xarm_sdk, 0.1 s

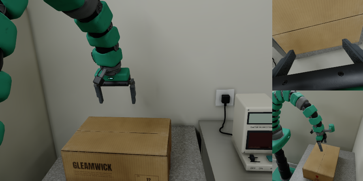R 618 -120 275, 27 -1 -96, 6 100 0, 110. Camera -168 -305 584, 94 14 -33, 12 -99 -6
arm.set_servo_cartesian([617.9, -119.9, 275.4, 179.9, 15.5, 176.7])
arm.set_gripper_position(850)

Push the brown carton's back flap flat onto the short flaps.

finish()
